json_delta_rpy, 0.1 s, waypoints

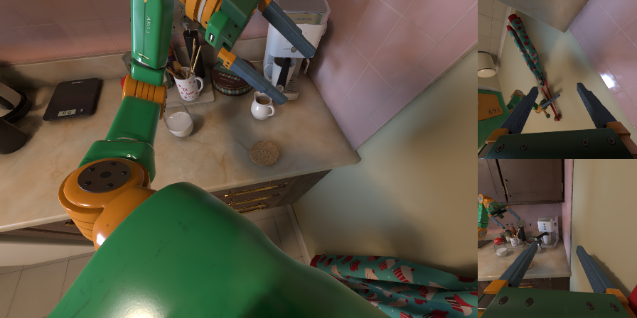R 326 -273 326, 72 69 -7, 68 -72 -13, 80. L 364 103 333, 21 -84 -51, 93 1 37, 80. Camera 106 35 511, 39 26 -88, 56 -83 0

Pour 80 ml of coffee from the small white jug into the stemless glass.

{"right": {"position": {"x": -0.3, "y": -0.3, "z": -0.4}, "rotation": {"roll": 0.0, "pitch": -0.1, "yaw": 0.1}}, "left": {"position": {"x": 38.9, "y": -15.2, "z": -52.4}, "rotation": {"roll": 19.5, "pitch": -0.1, "yaw": 4.8}}}
